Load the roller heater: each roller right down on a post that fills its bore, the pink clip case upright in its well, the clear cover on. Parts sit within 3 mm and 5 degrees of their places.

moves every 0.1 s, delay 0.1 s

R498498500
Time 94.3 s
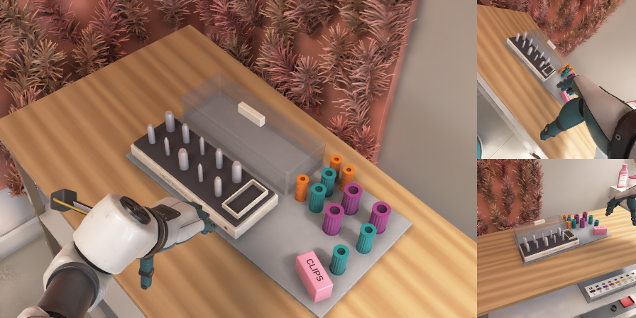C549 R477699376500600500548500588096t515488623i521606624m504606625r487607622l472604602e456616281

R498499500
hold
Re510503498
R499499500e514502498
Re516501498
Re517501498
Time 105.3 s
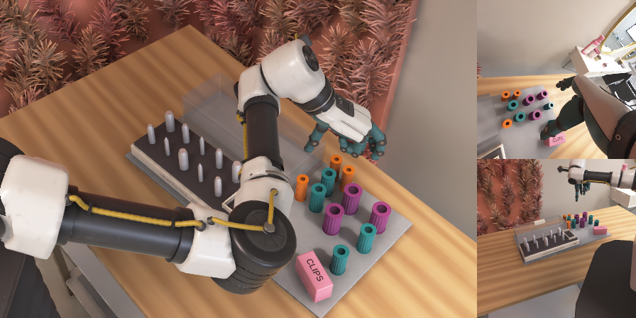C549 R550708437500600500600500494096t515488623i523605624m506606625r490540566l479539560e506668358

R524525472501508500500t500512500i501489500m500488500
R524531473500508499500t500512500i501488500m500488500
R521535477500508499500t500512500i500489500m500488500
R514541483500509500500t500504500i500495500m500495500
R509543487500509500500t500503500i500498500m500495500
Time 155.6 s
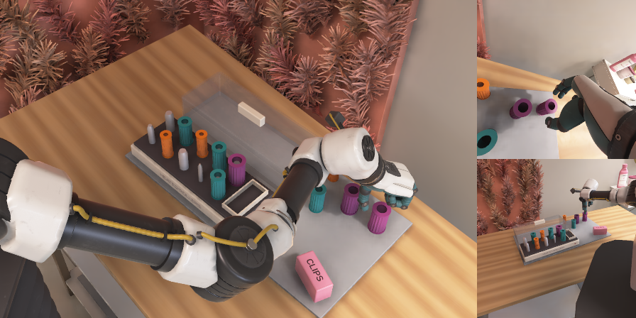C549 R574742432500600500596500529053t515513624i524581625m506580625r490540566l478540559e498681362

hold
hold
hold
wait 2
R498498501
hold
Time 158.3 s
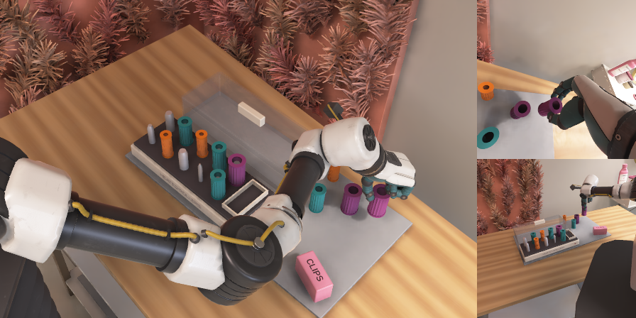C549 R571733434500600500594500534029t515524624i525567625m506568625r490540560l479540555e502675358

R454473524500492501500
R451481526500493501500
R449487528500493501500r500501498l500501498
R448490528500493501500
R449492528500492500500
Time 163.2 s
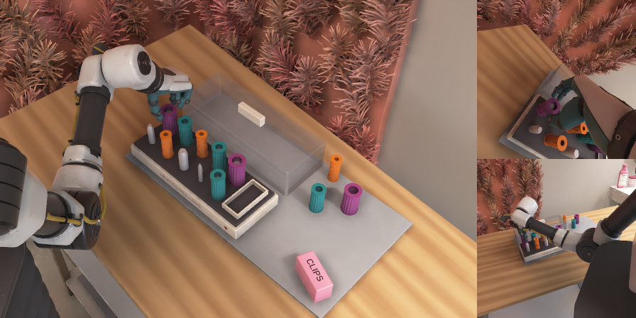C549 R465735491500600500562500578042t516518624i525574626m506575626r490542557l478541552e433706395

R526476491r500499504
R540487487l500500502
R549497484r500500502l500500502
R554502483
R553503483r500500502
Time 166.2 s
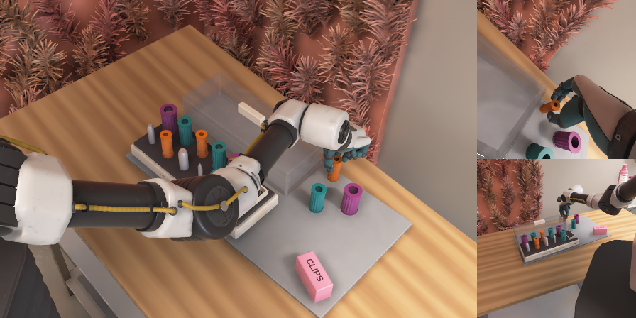C549 R555748465500600500562500579025t515525624i524564626m506566626r490540566l479539560e487686386

Rt500505500i500494500m500494500
Rt499500500i500499500m500494500
Rt500503499i500497499m500499499
Rt501511498i499494498m500497498r500500499l500500499
Rt502518495i498491497m500495497r500500497l500500497
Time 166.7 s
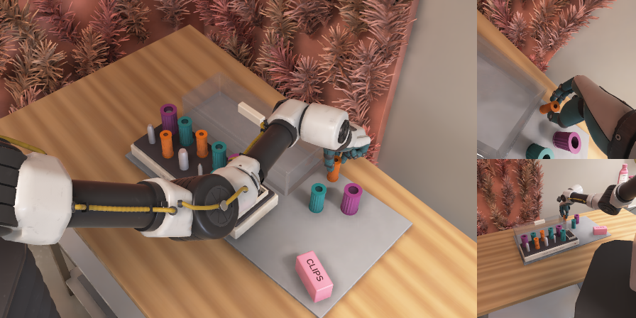C549 R555748465500600500562500579020t515526625i524560626m506561626r490540566l479539560e487686386

R499496499m499494497l501500497
R499483499500498500500i498490497m499492497r500500497
R498467499500496499500r500500497l501501497
R496455498500493499500t502516496i498489497
R491452497500490500500t502518495i498489496m500492497r500500497l500500498
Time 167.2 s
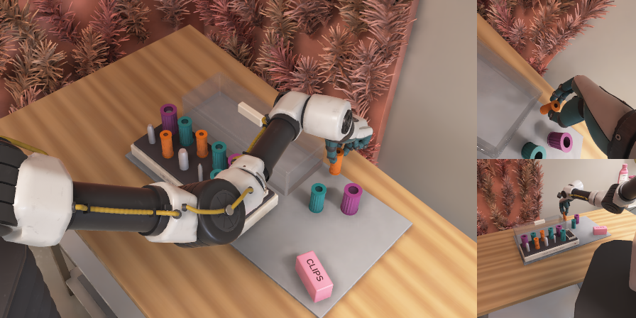C549 R555740465501600500559500581017t515528624i524560626m506560625r490540561l479540555e489685383

R480455496500489501500t503520494i498488496m500491496r500500497l500500498
R467465494500489501500t503522493l500500498
R455477493500488501500r500501498l500501498
R446485492500487500500
R443491492500487501500r500501499l500501499
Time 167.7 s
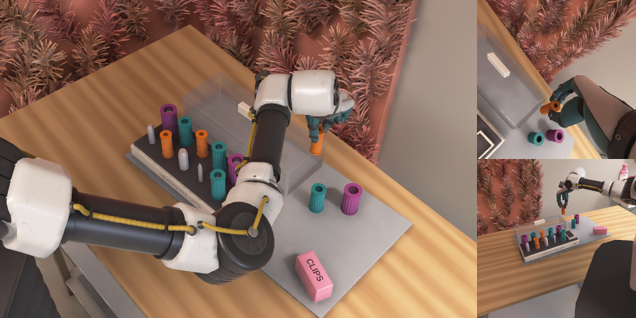C549 R540723462501600500541499591016t514528624i524559626m506560625r490541558l479540552e499679367

R441493492500487501500
R442493492500488501500i497488495r499501499l500501499
R442493492500487501500
R443493492500487501500
R442493492499487501500
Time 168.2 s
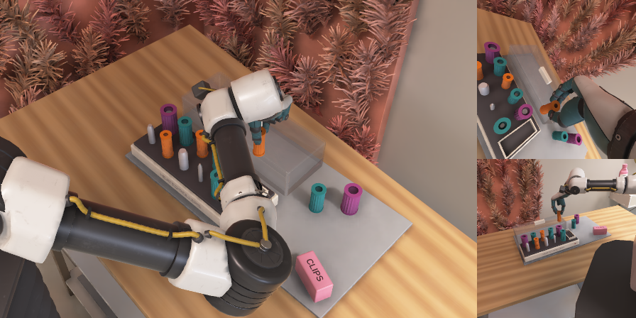C549 R510719458501600501519499598016t514528624i524559626m506560625r490542556l478542551e504672353

R443496493499487501500
R447501494500488501500
R460508496500490501500
R474514497500493500500
R487510499500496500500
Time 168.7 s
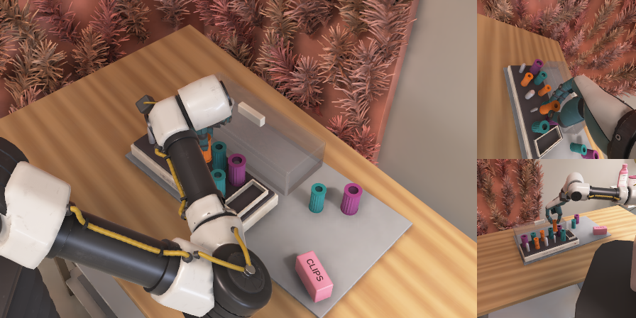C549 R487720454500600500501500600016t514528624i524560626m506560625r490542556l478542551e498682351

R495504500
hold
hold
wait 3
R499499501
hold
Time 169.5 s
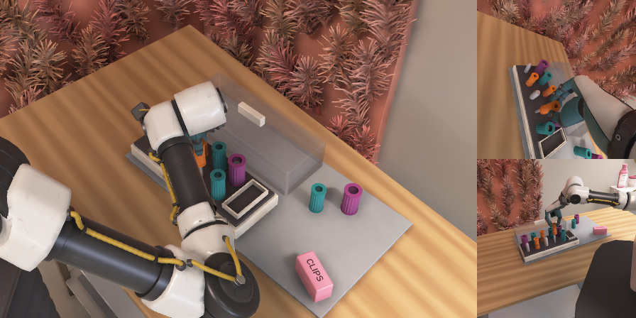C549 R484723454500600500497500600016t514528624i524560626m506560625r490542556l478542551e494687350

hold
R499499501t504521493i498488496r500501499
hold
R498500501
R498502502
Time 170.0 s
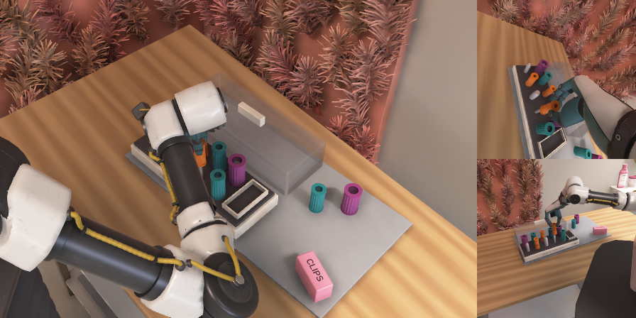C549 R484723454500600500497500600016t515529624i524560626m506560625r490543556l478542551e494687351

R499505502
R499507502
R498511501
R498515501
R499520500
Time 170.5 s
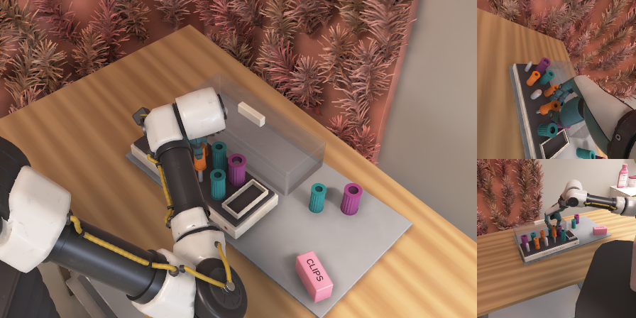C549 R484728455500600500497500600016t515529624i524560626m506560625r490543556l478542551e490691351

R499522500
R499520500
R498515500
R498509500
hold
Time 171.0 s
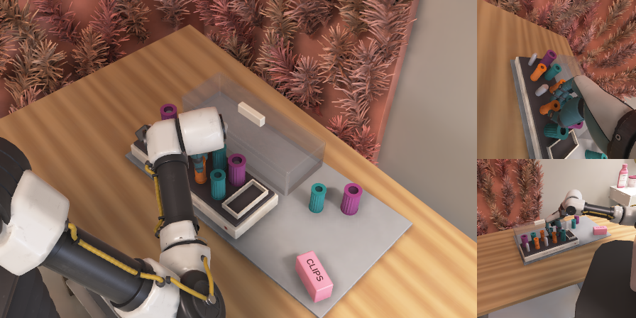C549 R483738455500600500497500600016t515529624i524560626m506560625r490543556l478542551e483698351

hold
Rt502516496i498490497m500493497
R499499500t501505499i499497499m500498499
R499498500t500499500i500501500m500501500
R499496500t500497500i500503500m500503500
R499484500t500495500i500505500m500505500
R500473500t500484500i500519499m500519500r500500503l500499504
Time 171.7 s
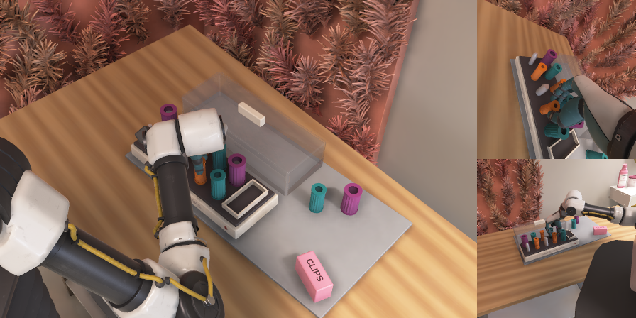C549 R483737455500600500497500600022t515526624i524562626m506562625r490543556l478542551e482698351

R506470500t500486500i499519499r500499504l500499503
R514476499500501500500t500492499i499513499r500498507l501498506
R529489496t500499500i500503500r500499504l500499503
R542502494500502500500r500501503l500500503
R550508493r500500502l500500502
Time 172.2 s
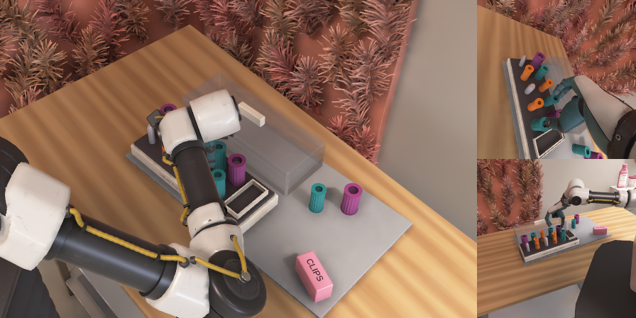C549 R492727453500600500498500600053t515513624i524581625m506581626r490541562l478540557e496684349

R553510492500502500500r500500502
R553510492
R553510492500502500500r500499501l501500501
R554509492500502500500r500499501
R554509492500502500500r500499501
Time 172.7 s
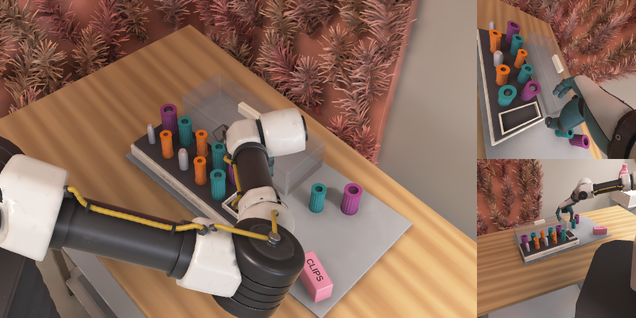C549 R521734450500600500501500600052t515513625i524580626m506581626r490541565l479539559e507665348

R553510492
R552510492500502499500r500500501
R550509492
R546509493500501499500
R539508494500501499500
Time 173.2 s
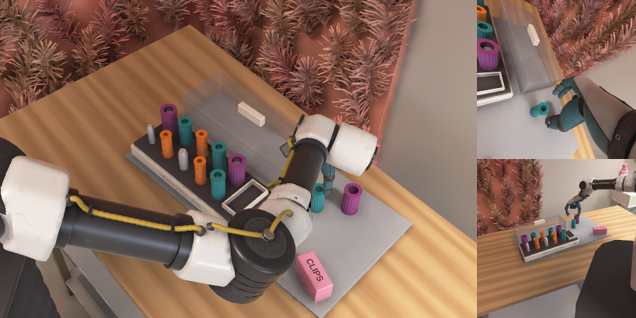C549 R549739446500600500504500600052t515513625i524580626m506581626r490540566l479539559e505670356

R533506495
R521503496
hold
R500499498
hold
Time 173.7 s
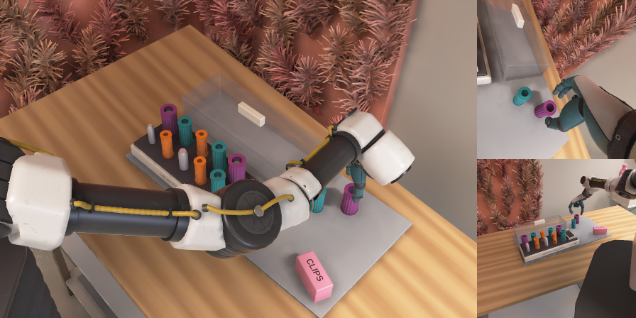C549 R562742445500600500505500600052t515513625i524580626m506581626r490540566l479539559e501673373

R498497498500501500500
hold
hold
R498505499t500505500i500495500m500495500
R497513499
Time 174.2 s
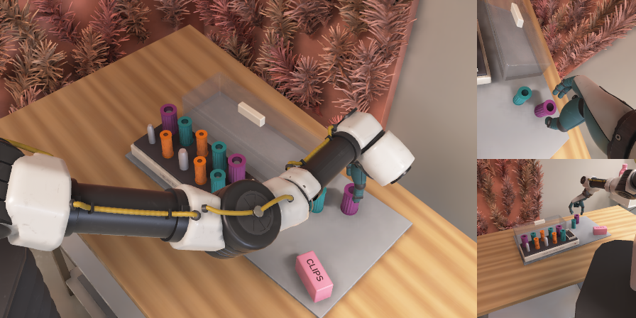C549 R562742444500600500506500600052t515513625i524580626m506581626r490540566l479539559e501673373

R496513499t500505500i500495500m500495500
R497507499t500505500i500494500m500495500
R497502499i500494500m500495500
Rt500504500i500494500m500495500
Rt500505500i500494500m500495500
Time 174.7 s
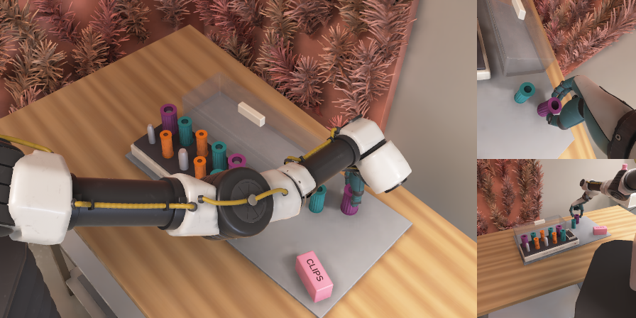C549 R562748445500600500506500600036t515521625i524570626m506572626r490540566l479539559e499674379

Rt500500499i499494500m500495500
R497497498i499499500m500495500
Rm500494499
Rt500501500m500494500
R497494498t500506500i500495499m500498499
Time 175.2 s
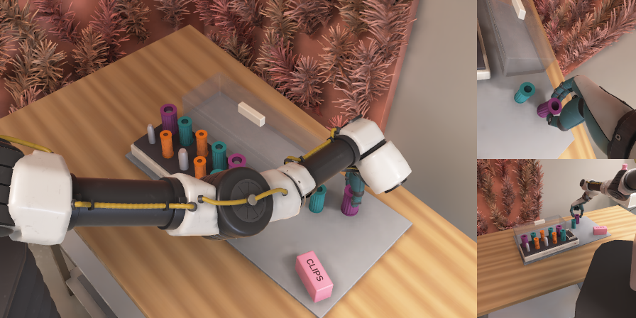C549 R562748445500600500506500600032t515519624i524568626m506565625r490540566l479539559e498674380

R497483498t501514498i499491498m500496498r500500498l500500498
R496470499t501520495i499489497m500494496r500500497
R491460502t501519496m500493497r500500497l501500497
R484457506t502519496i499489497m499492497r500500497
R475459512500500500500r500500497l501500498
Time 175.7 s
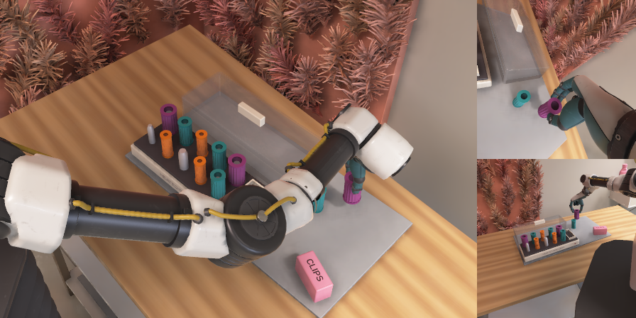C549 R560737446500600500506500600029t514521624i524566626m507565625r490540563l479540557e502672369

R466464517t503521495i498488497m499491497r500500497l500500498
R458471521m500491497r500500497l500500498
R454477522l500500498
R452483522r500501497l500501498
R451488520
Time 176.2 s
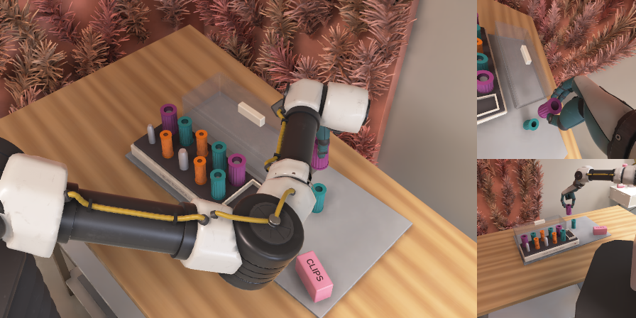C549 R541722455501600500506500600029t515521624i524566626m506564625r490540559l479540553e507664358

R448490518t502519496i499489497m500493497l500501498
R447490516t502521495i498488496m500492497r500501499
R447491513t502522495m500491497l500501499
R446492510r499501499
R446492506r499501499
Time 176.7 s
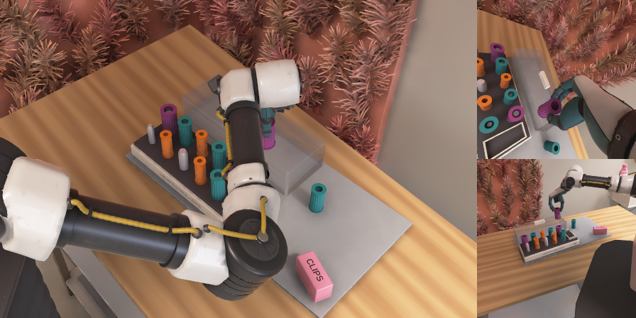C549 R514717463500600500506500600029t515521624i524566626m506564625r490542557l478541551e503674359

R445492504
R444494502
R445498500
R448505498
R454510498
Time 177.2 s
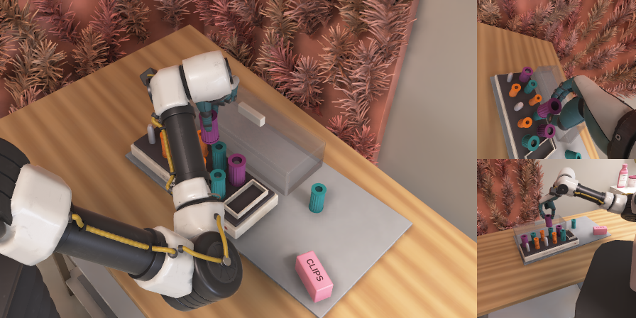C549 R486715464500600501506499600029t515521624i524566626m506564625r490542556l478542551e488693364

R467516498
R481519498
R492514498499499500500
hold
hold
